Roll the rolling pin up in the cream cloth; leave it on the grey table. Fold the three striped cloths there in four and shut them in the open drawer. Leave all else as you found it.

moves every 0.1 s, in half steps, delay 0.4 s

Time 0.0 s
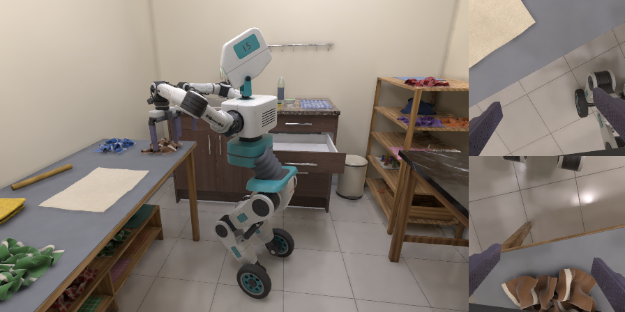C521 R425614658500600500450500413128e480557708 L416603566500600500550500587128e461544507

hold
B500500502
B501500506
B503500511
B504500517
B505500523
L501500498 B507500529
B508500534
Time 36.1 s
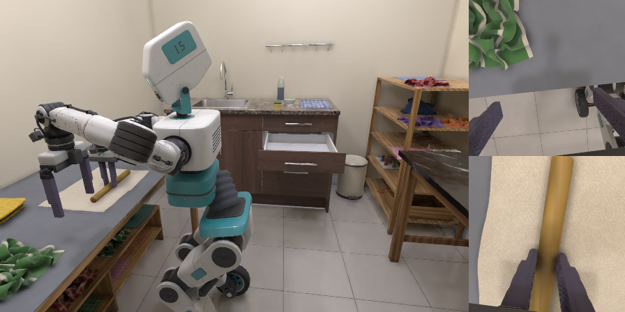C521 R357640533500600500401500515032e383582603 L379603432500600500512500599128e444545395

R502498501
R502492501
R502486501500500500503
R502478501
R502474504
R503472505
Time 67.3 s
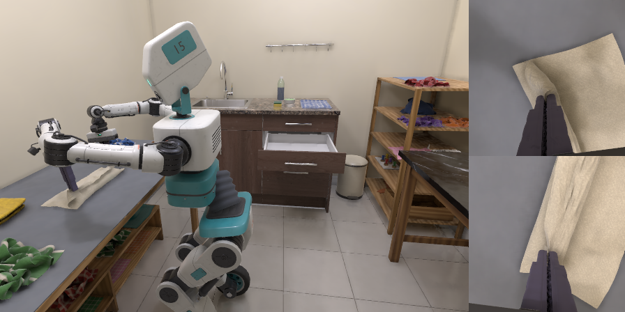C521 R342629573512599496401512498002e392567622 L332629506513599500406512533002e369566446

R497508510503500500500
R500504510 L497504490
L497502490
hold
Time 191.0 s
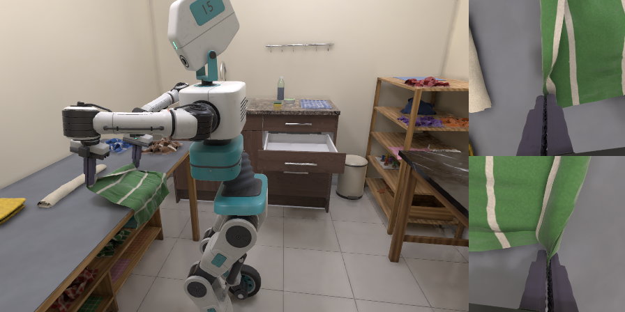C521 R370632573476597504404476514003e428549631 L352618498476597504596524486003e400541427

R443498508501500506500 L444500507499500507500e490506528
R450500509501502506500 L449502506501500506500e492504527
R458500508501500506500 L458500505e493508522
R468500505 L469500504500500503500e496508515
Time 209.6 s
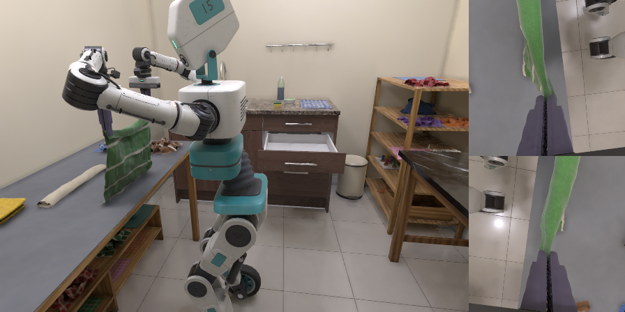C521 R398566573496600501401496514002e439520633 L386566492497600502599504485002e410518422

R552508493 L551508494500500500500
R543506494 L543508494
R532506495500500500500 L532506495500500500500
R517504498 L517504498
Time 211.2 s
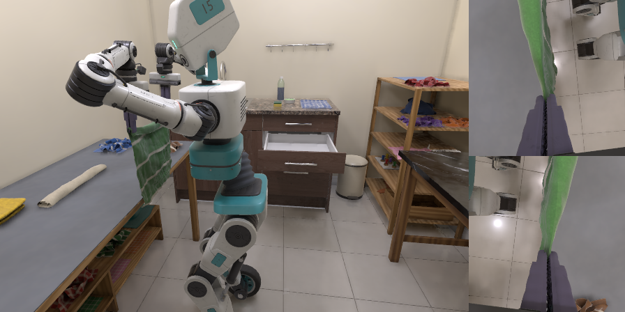C521 R419564570493600502401493514002e448515638 L407564489493600502599507485003e417515415

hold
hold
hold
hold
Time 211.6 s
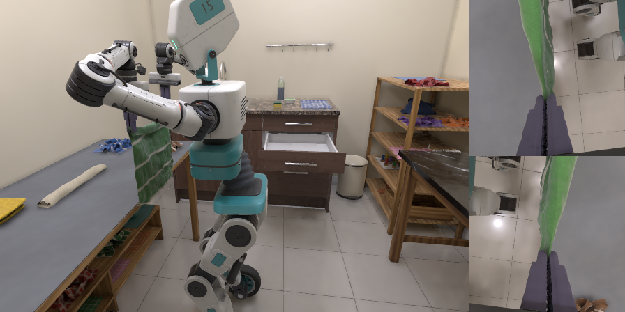C521 R419564570493600502401493514002e448515638 L407564489493600502599507485003e417515415

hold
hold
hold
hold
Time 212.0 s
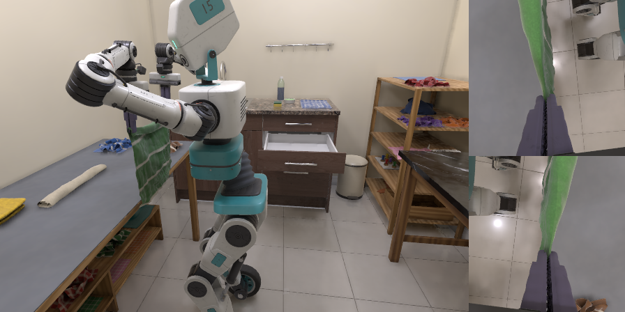C521 R419564570493600502401493514002e448515638 L407564489493600502599507485003e417515415

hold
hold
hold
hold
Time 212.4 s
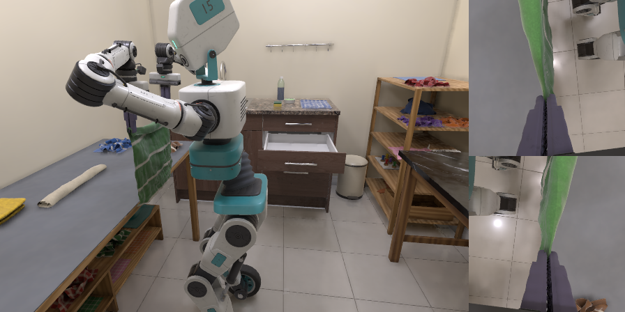C521 R419564570493600502401493514002e448515638 L407564489493600502599507485003e417515415

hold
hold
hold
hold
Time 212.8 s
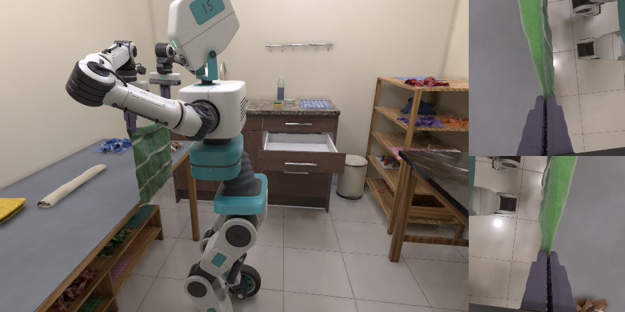C521 R419564570493600502401493514002e448515638 L407564489493600502599507485003e417515415

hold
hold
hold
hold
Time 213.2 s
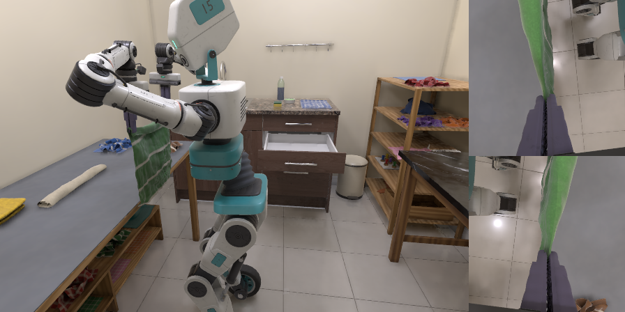C521 R419564570493600502401493514002e448515638 L407564489493600502599507485003e417515415

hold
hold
R501518498 L501518498
R503540500 L501538498
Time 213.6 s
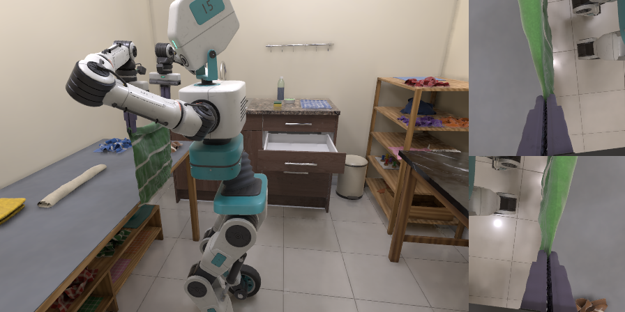C521 R419564570493600502401493514002e448515638 L407564489493600502599507485003e417515415

R503556500 L503554500
R502564501e499520512 L503564500e496522489
R503572500 L503574500e494524488
R504578501 L503578500e490530490
R502580501 L503580500e489532491
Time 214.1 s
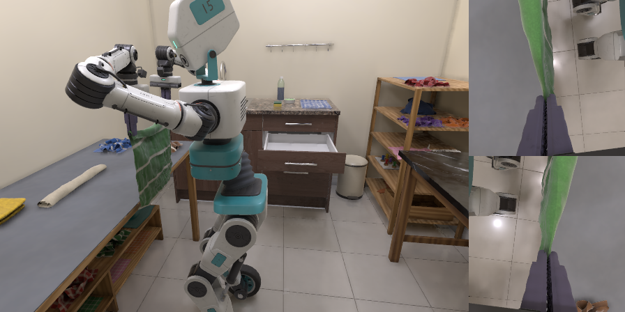C521 R419567570493600502401493514002e447517638 L407567489493600502599507485003e416517414

R503578500 L503578500
R503574500 L501574498
R500568500 L498568499
R490562503 L492562501500500503500
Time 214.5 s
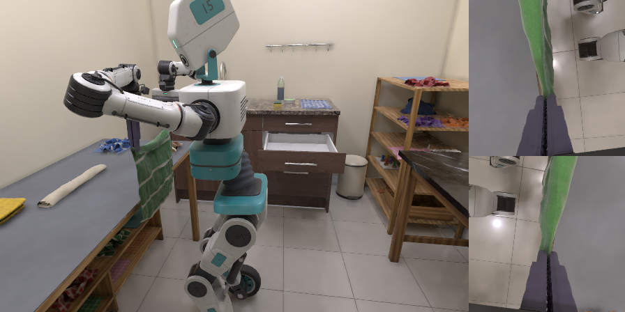C521 R420584570493600502401493514002e446523640 L408584489493600501599507485003e415522413

R479556504500500503500 L480556502502500504500
R468552505501500506500 L468550505502500504500
R459546506499500507500e490518497 L458546505501500506500e492516507
R451540507499500507500 L451542507499500507500
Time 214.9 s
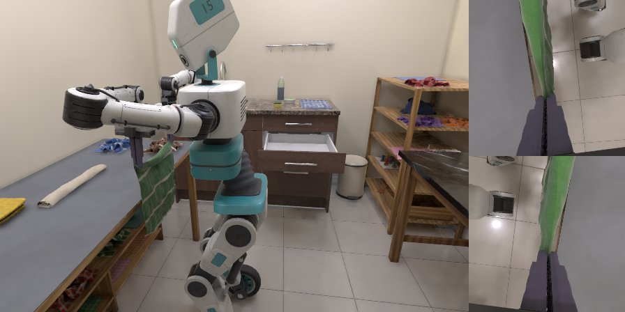C521 R420601570493600502401493514002e443530641 L408601488494600502599507485002e412529412

R445536508502500507500 L447536509502500507500
R440534508502500507500 L440532508502500507500
R434528509501500508500 L434530509501500508500
R432522512499500507500 L432522512501500508500
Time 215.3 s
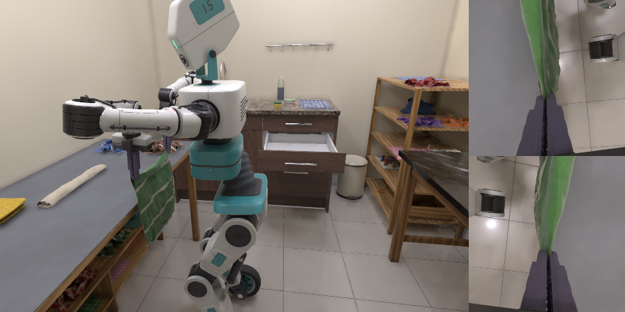C521 R414612571491600502401490514002e441536641 L402612489491600502598510485003e409535413

R432514512499500507500 L432514512502500507500
R431506509501502508500e484500488 L430506511502500507500e490502515
R429500510e482496484 L429500510502500507500e489498517
R424496512502500507500e482498484 L424496509499500507500e488498518
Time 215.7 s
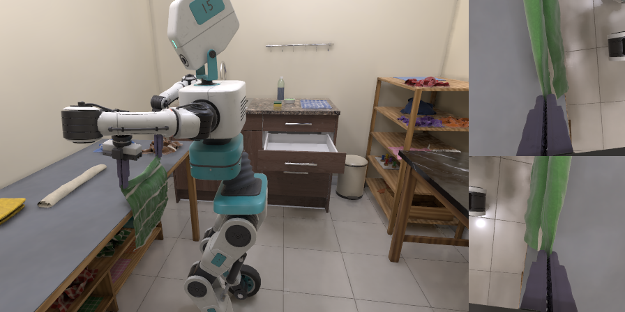C521 R401620573486599503402486514002e438540639 L389620491486599503598514485003e407539416

R422496512501500508500e482502484 L422496512499500507500e485502526
R419496512501500508500e479502481 L420496514502498507500e485502529
R417496511 L419496512502498507500
R417494511501500506500 L417496511502500507500
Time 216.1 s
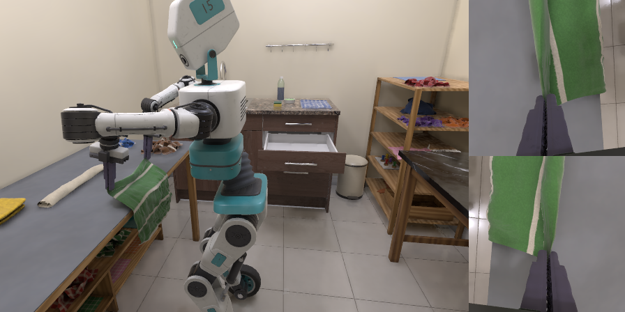C521 R386622575482598503403482515002e434541637 L373622494482598504597519485003e404540420

R419494512501500508500 L416494513501500508500
R420494514501500508500 L419494512501500508500
R423496510499500507500 L424494512
R429496510501500506500 L429496510501500506500e487504536
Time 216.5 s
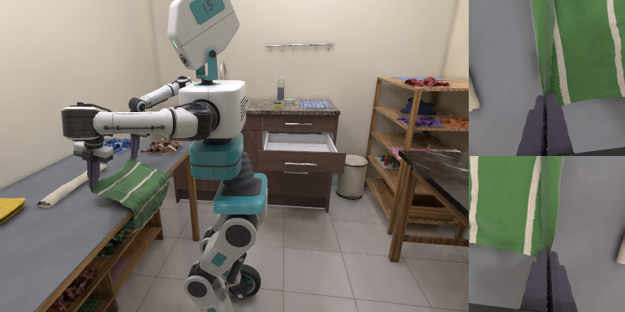C521 R370621577478597504404478514002e429541632 L358621496478598504597522486003e400541426

R433494511501500506500 L433494511501500506500e489500537
R440494508501500506500 L440494508501500506500
R448496507501500506500 L448496507501500506500
R457498506 L457498506501500506500
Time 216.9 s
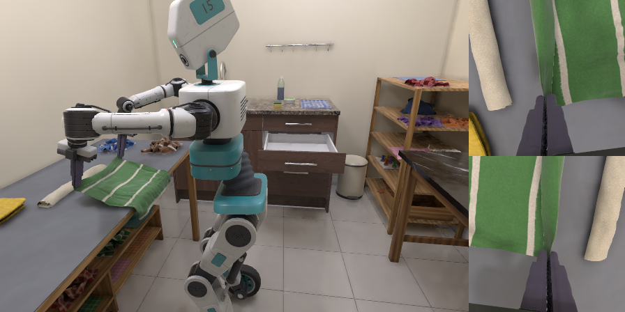C521 R350620580474596504405473514002e424543626 L338620499474597505595526486002e397543434

R468498505502500504500 L468498505
R482498504 L482498504500500503500
hold
hold
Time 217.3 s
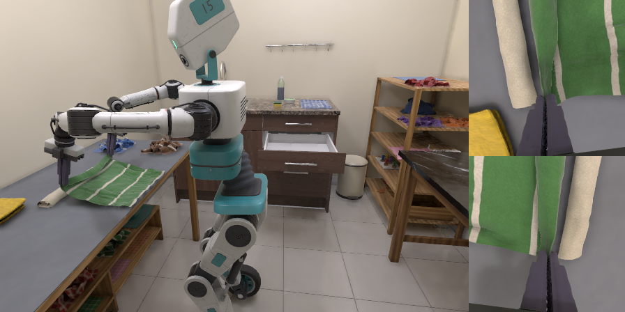C521 R337619582471596504405471514002e420545619 L325619501471596505595529486002e394544442

hold
hold
hold
hold
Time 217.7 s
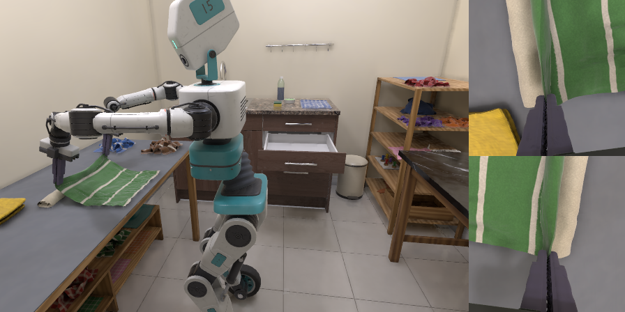C521 R333619583469595505406469514002e418545616 L321619501470595505594531486002e394545445

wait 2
R503498500498500499500 L503498500
R518492496498500493500 L517492498499500494500
R535486494499500489500 L535486497497500488500
R548482494498500483500 L549482496496500482500
R556482493497500478500 L558482495496500479500e504480495
R560486492497500478500e503486505 L560486492497500478500
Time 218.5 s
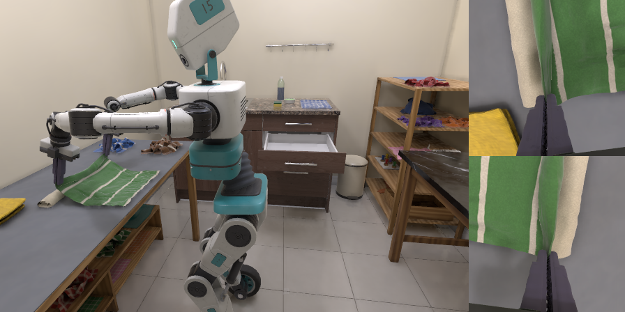C521 R333619583470595505406470514002e418545617 L321618501470595505594531486002e394545444

R560488492497500478500e505482504 L561488490496500476500
R563492491496500476500e503492505 L561492490497500475500
R563498491497500475500e505502507 L563498491497500475500
R564502490497500478500e503498505 L565502492497500478500
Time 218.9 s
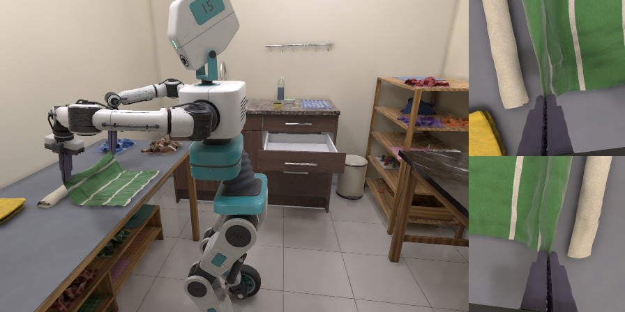C521 R344615581483599503402483514002e419543618 L332615500483598503597518485002e394542443

R567510489496500479500 L566510491496500479500
R566518491498500480500 L564516490496500482500
R563524491496502482500 L563524491498500483500
R559532490498500483500 L560534492498500483500
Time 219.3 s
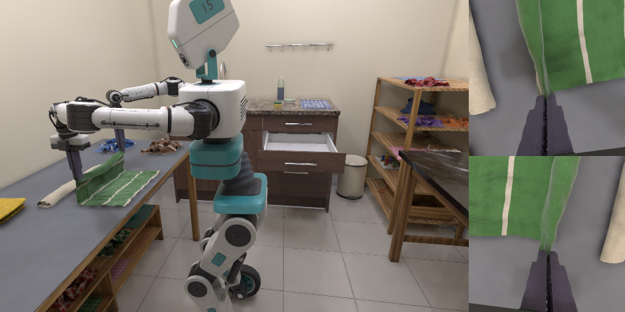C521 R358613579500600501401500514002e420541620 L346613498500600501599500485002e395540441

R555540492498500483500 L555540492498500483500
R549546493498500486500 L549544493498500486500
R543548494497500490500 L543548494497500490500
R538546494 L538548494500500497500e505514484
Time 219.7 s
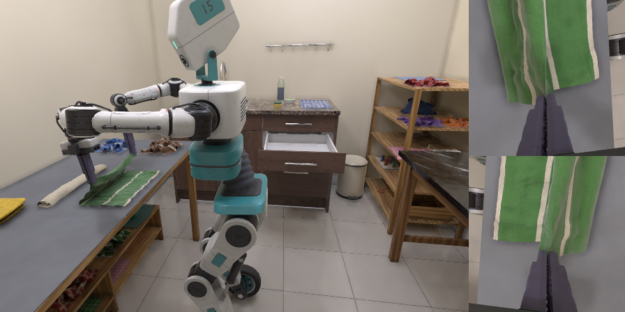C521 R372618577513599498402513515002e422542623 L360618496513599499598487485002e396542437

R532544495500500503500 L532544495500500503500
R524540496501500508500 L524540496501500506500
R517536498501500508500 L518536496502500507500
R507528501501500511500 L508528499501500511500
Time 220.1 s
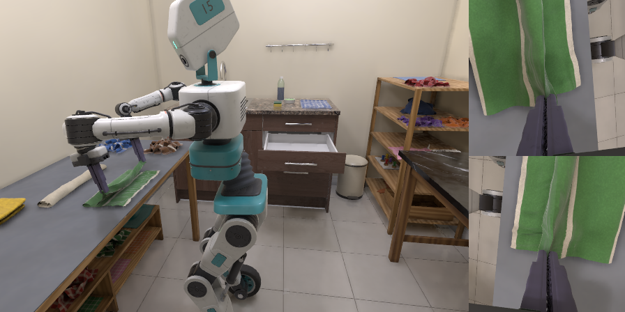C521 R382628576522597497404522514002e423547625 L370628495522598497597478486002e396547435

R503522500502500514500 L501522498502500514500
R500518500502500517500 L500518500503500515500
R498514499502500517500 L500514500504500518500
R498512499502500514500 L500512500502500517500
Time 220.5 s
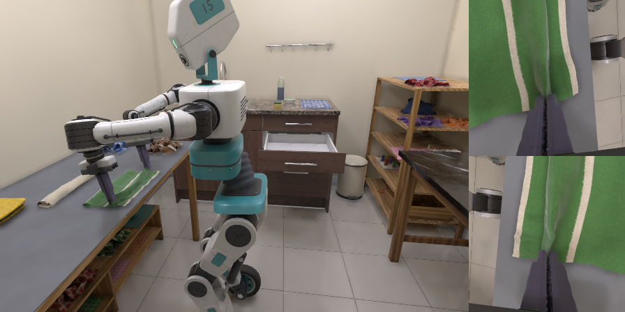C521 R387636575517599498402517514002e426550629 L375636494517599498597483485002e397550431

R500510500501500511500 L499508502503500512500
R499506502501500508500
L498502499
hold
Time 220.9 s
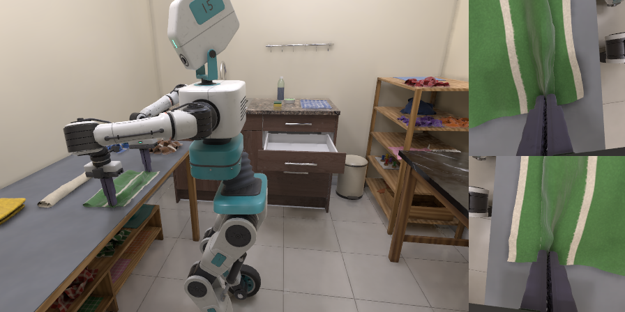C521 R387640575504600500401504514002e428551631 L375640494504600500599496485002e399551427

R500498500 L500500500499500502500
hold
R500500500
hold
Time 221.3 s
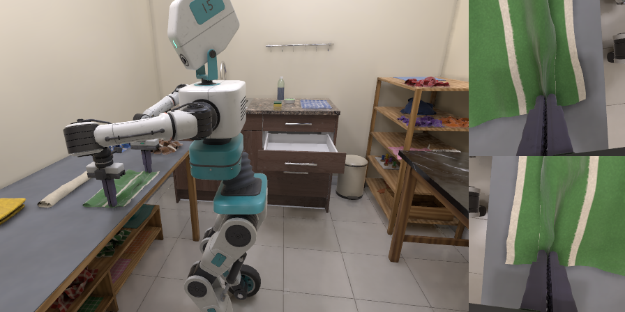C521 R387641575500600500401500514002e430551633 L375641494501600501599500485002e400551426

hold
R506500499 L506500499
R511502499 L511502499
R508504499 L508504499
R503506500500500500510 L503506500500500500510
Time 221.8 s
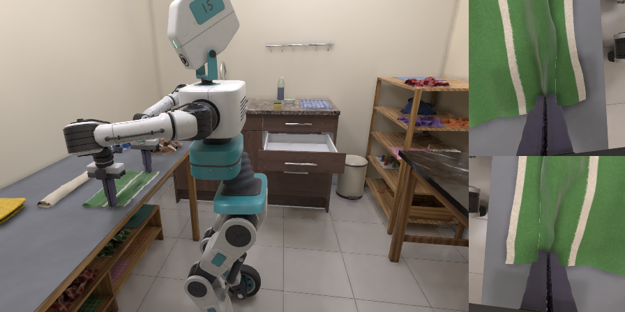C521 R387641575500600500401500514002e430551633 L375641494500600501599500485002e400551426

R501504498501500498507 L500504500500500500507
R503504500
hold
L503502500
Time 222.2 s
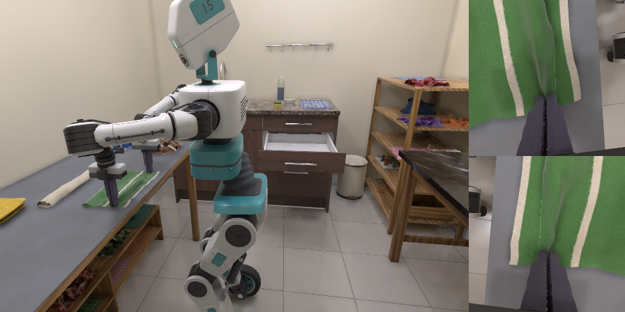C521 R388641575499600500401499514002e430551633 L377641494500600501599500485002e400551425

hold
R502502501500500500507 L501502498501500498508
R503502500 L503502500
R506504499500500500516 L506502499500500500516
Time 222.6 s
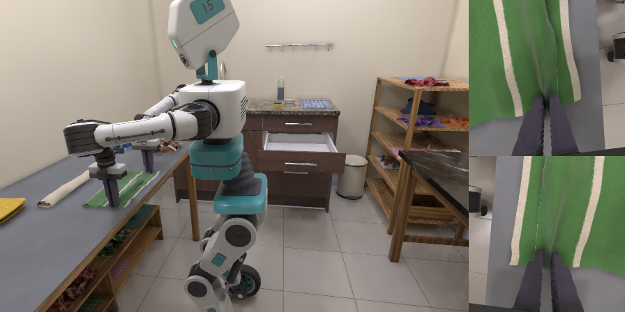C521 R389641575500600501401500514009e430551633 L377641494499600501599501485009e400551425

R507504501 L506502499
R508502499500500500515 L507502498500500500509
R508504499 L508502499
R511504499498500499506 L510502497498500499506e499494502
